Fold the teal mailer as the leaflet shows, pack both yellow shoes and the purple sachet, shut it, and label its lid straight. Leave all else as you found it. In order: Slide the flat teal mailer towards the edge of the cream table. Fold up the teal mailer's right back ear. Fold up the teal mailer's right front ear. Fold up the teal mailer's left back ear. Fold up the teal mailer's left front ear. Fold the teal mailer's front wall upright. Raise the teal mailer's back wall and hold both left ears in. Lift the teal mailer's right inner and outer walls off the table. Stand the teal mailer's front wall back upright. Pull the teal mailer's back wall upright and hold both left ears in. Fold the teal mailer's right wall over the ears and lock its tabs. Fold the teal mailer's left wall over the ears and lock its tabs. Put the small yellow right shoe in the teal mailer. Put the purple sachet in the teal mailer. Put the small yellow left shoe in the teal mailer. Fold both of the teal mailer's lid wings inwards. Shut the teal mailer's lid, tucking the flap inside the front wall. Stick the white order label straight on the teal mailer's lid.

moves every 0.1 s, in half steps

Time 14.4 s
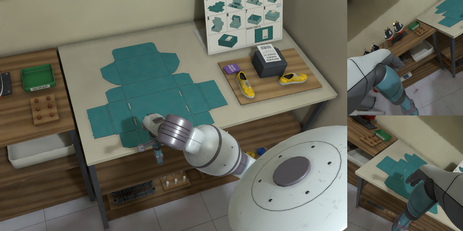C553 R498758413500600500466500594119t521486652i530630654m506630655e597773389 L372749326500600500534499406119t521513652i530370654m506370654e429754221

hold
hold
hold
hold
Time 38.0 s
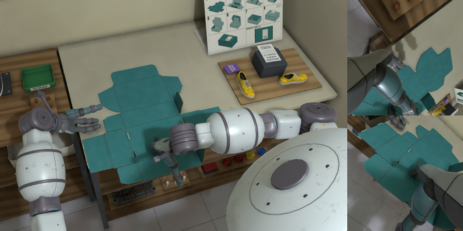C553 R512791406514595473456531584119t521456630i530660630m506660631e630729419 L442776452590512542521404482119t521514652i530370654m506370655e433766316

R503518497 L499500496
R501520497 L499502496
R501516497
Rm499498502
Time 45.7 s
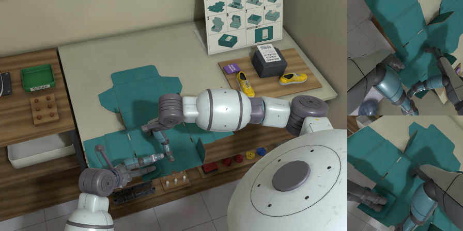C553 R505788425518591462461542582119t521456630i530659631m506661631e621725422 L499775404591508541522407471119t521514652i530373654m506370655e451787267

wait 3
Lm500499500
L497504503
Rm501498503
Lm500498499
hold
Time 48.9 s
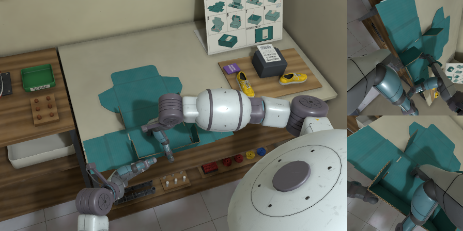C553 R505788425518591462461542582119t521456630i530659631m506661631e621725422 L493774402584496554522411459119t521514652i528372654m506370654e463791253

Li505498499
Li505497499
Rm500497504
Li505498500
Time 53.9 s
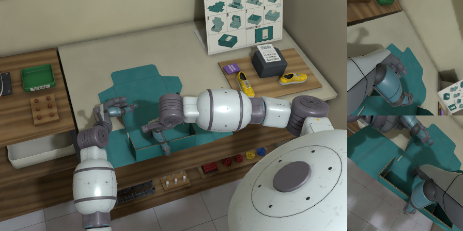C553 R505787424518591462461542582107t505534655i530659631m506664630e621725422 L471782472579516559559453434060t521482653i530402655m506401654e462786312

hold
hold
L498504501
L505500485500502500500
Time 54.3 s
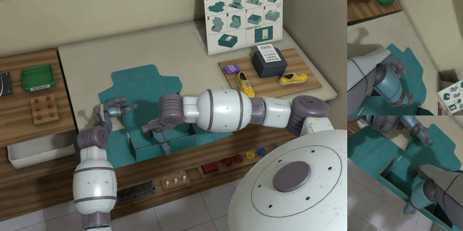C553 R505787424518591462461542582107t505534655i530659631m506664630e621725422 L471782472579516559559453434060t521482653i530402655m506401654e462787312

L509496468504506499500
L507484465510510498500
L504474466514514497500
L504472462516518498500m499505500
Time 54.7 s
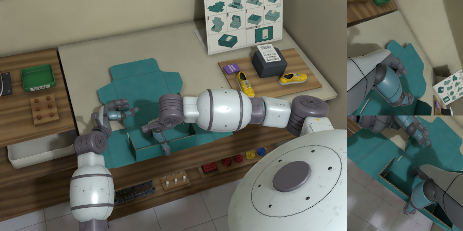C553 R505787424518591462461542582107t505534655i530659631m506664630e621725422 L473778465583512554554458427062t521482653i530402655m507397655e460787305

L504476455517520500500m498506500
L504482451520520501500m498507500
L505488448520520501500m498508499
L507496448522518500500m498509499
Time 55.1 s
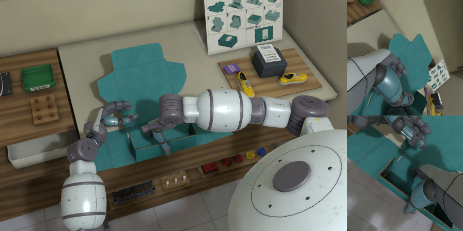C553 R505787424518591462461542582107t505534655i530659631m506664630e621725422 L474772455590507544544469416062t521482653i530402655m507398655e456787298

L509502447522516500500
L511508446520514503500m498507499
L513514447519512503500
L514522449519508503500
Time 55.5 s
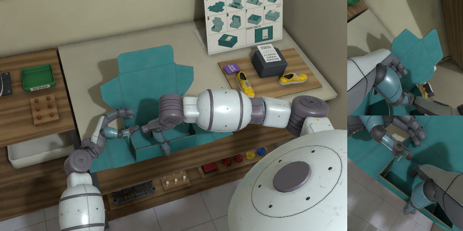C553 R505787424518591462461542582107t505534655i530659631m506664630e621725422 L476771443594503534534486407059t521482653i530402655m506403654e459791290

L514526454517506504500
L511530463517504504500m499502500
L507534475517504504500m499501500
L504538490517502504500m499500500
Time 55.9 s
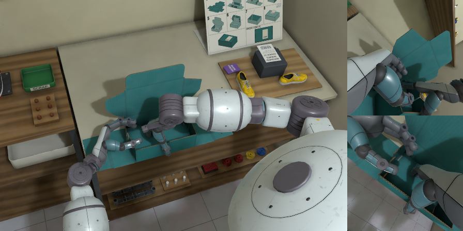C553 R505787424518591462461542582107t505535655i530659631m506664630e621725422 L479775433595503531531504405058t521482653i530402655m506405654e466794284

L504542499517500504500
L503536501509500501500m498501500
Lm497501500
Lt490503500m497501500
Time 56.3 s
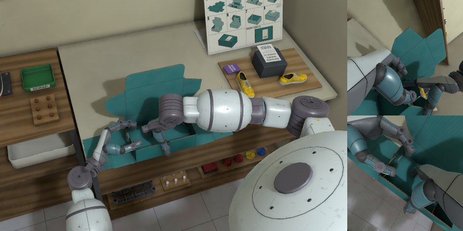C553 R505787424518591462461543582106t505535655i530659631m506664630e621725422 L480777432595503531530515406057t530479653i530402655m507402654e471795285

Lt488504499m496501500
R501520502t507486502i500498502m500494504 Lt489500500i500502500m497502500
R502506499t516454498i500495505m500491507 Lt491497500m498501500
R504486499487500494500i500492508m500487510 Lt493489498i500508499m498504499
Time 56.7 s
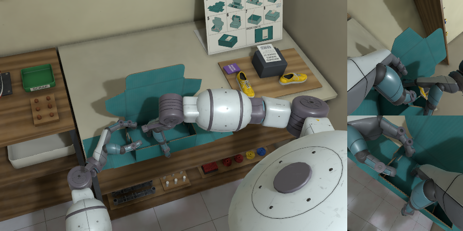C553 R505787424519590461461543581119t512520657i530657633m506663631e621725422 L480777432595503530529514405056t530479654i530404655m508401654e470796285

R508458503491500499500i500490509m500485512 Lt493480496i500512498m498507499
R510434515498498505500t503490498i500489509m500487510e523466508 Lt493480496i500512498m498508499
R517418532504496516500i500489509m500489509e548460507 Lt492492498i500506499
R528416543506496526500i500489508m500489508e577468497 Lt493504501i500499501
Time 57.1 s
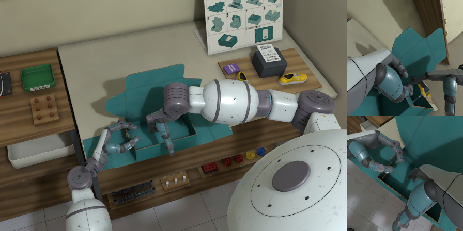C553 R508774427515591461457541580119t521490653i530645644m506645645e626719423 L480778432595503531530515406030t530461650i530416653m509404654e471796285

R553434552501496536500i500488507m500489507e616486477 Lt492509502i500495501m497504500
R577460558495496543500i500488506m500489506e647502454 Lt492511502i500494501m497503500
R597488560488494550500i500489505m500489504e665514432 Lt492511501i500495500m497502500
R608504560485494555500i500489503m500489502e664516415 Lt492511501i500496500m497501500
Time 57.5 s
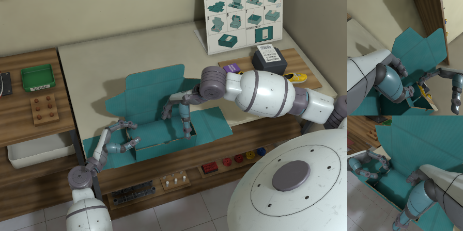C553 R521763438488591460444527578119t521490653i530630653m506631653e655718415 L480778432595503531530514406039t530467652i530410654m509405654e471796285

R614514560484494556500i500491502m500489501e649514408
R614516560483494554500i500492501m500490501 Lt491509501i500498501
R614522558482498552500i500492500m500490500
R615530551483502550500i500491500m500490500
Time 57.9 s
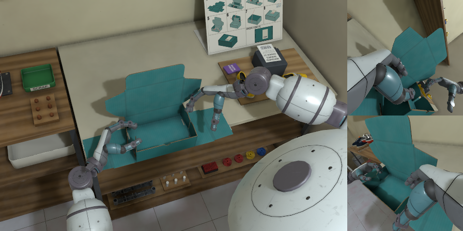C553 R544764449457575449432511573108t521490653i529618655m506618655e681721396 L480778432595503531530514406046t529472653i530407655m509404654e471796285

R617540539483504543500i500490500m500489500 Li500499500
R614546528481504538500i500490500m500489500
R613554518480506532500i500489500m500489500e538530440
R611562508481510527500i500489500m500489500e535524443 Lt492505500
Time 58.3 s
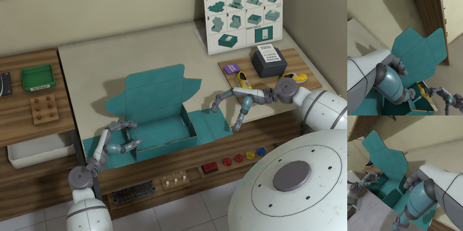C553 R568771455437553443433500574094t521490653i529605655m506604654e692728382 L480778432595503531530514406047t529473653i530406655m509404654e471796285

R605564499481514523500i500489500m500489500e533520444
R598564493485518521500i500489500m500489500e533520442
R572558486490524519500i500489500m500489500e535508443
R545550482495530515500i500489500m500490500e535504443
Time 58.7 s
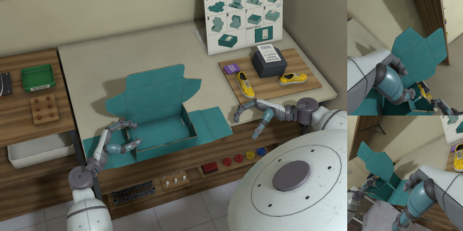C553 R588782454422536449444497583080t521490653i529591655m506590655e699731369 L480778432595503531530514406048t530473653i530406655m509404654e471796285

R527542481498532512500i500495500m500495500
R515538479499532509500t500501501i500499500m499500500
R505530481501530508500t500517503i500492498m500496499e513538430
R500528483501528508500t500502500i500497500m500498500e504556423
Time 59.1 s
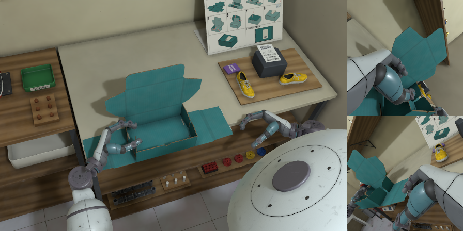C553 R591789451410530469466493594071t521494654i529584654m506585654e705735356 L480778432595503531530514406048t530473653i530406655m509404654e471796285

R500528483501528508500t500502499e498562419
R502520488500520506500t500499498e497546439
R501508497501510502500t500506499e497522471
R497504503t500509500
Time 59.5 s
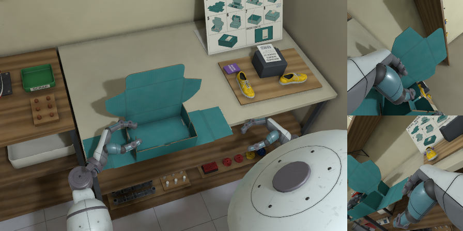C553 R592792449405526483480491598064t522499653i529583655m506583655e704744344 L480778432595503531530514406048t530473653i530406655m509404654e471796285

Rt500511500
Rt500511500
Rt500511500
R499502503t500511500
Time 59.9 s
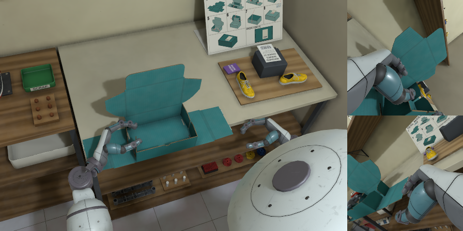C553 R591792449405526483480491598050t522512653i529583655m506583655e704744343 L480778432595503531530514406048t530473653i530406655m509404654e471796285

R500504504t500511500
Rt500512500
Rt500512500
Rt500505499i500498499m500499499
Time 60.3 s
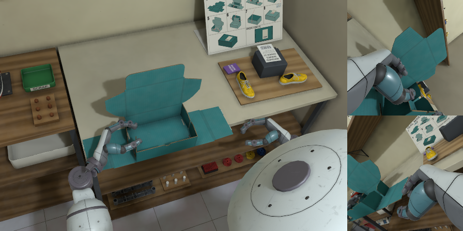C553 R591792449405526483480491598037t522526653i529583655m506583655e704744344 L480778432595503531530514406048t530473653i530406655m509404654e471796285

Rt501517497i500489497m500494498
R497510503t499501500i500501500m500501500
R493536505499500503500t499499501i500503501m500502501e474542489
R486560503498498505500t499497501i500507501e453574480
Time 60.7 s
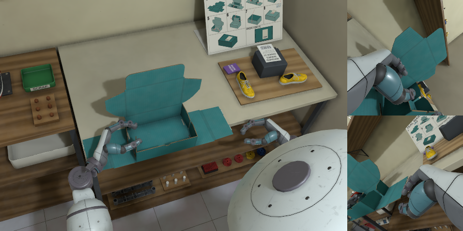C553 R591795449405526483480491598029t522532653i529581654m506582654e702748343 L480778432595503531530514406048t530473653i530406655m509404654e471796285

R477562501498500505500e448578478
R468544500499500503500e456562481
R457520494e466544485
R451502490500500500500e474532484
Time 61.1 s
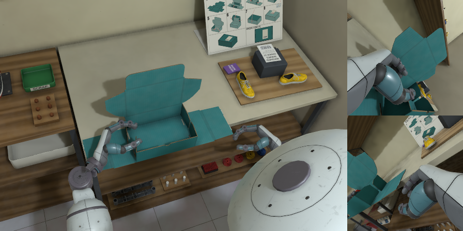C553 R586804449404523482479491597030t521533653i529583654m506583655e692762339 L480778432595503531530514406048t530473653i530406655m509404654e471796285

R456486492503500501500e479526485
R464474495507500501500e480526482
R476458499513500501500e484524481
R482448503520498503500i501500501
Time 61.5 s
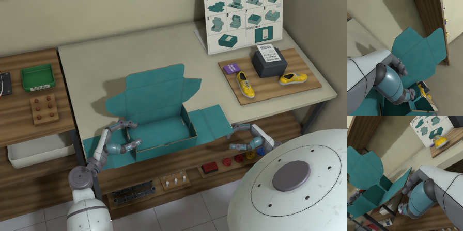C553 R577800447404523483479487597030t521533653i529583654m506583655e688767335 L480778432595503531530514406048t530473653i530406655m509404654e471796285

R479446506532498504500
R469452508543498506500
R459460510555500508500
R453466512564502509500e387580482
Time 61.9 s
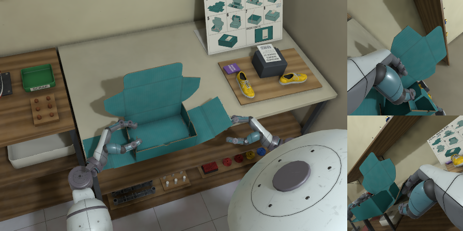C553 R571787448403524490480455587030t521533653i530583655m506583655e675779331 L480778432595503531530515406049t530474653i530406655m509403654e471796285

R447472513566504508500
R446474515566506508500
R442480517566508508500i500501500
R441482519566506508500e381540526
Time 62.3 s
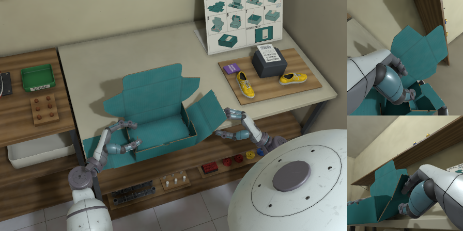C553 R561781451402519506487417555029t521533653i530582655m506583655e648793330 L480778432595503531530514406049t530474653i530406655m509404654e471796285

R444484520559498502500i500502500e417518550
R450484520551486493500e457496575
R459482521539470480500e502468607
R463482521529458469500i500502500e531446632
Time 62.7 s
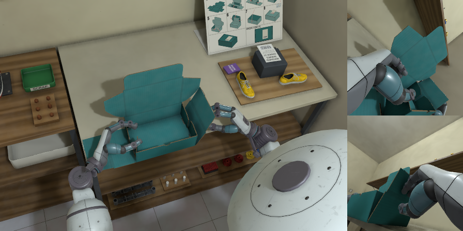C553 R550777455402521505480404517030t521533653i530582654m506583655e637793345 L480778432595503531530515406049t530474653i530406655m509404654e471796285

R468482522524450463500e536430645
R464484519522450459500e522424642
R461484516520460458500i500504501
R455490507515470457500i500501500
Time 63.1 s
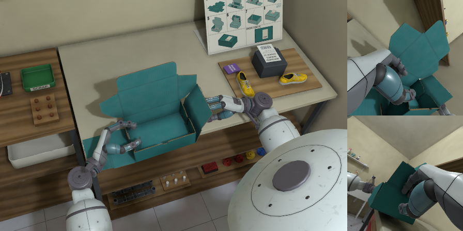C553 R544774457415548480453412490029t521533653i530584654m506581654e642778373 L479778432595503531531514406049t530474653i530406655m509404654e471796285

R452496498514482460500i500499500m500503501
R450500494512492461500m500504501
R451506490512498459500m500504501
R452512487514500454500i500502501m500505501
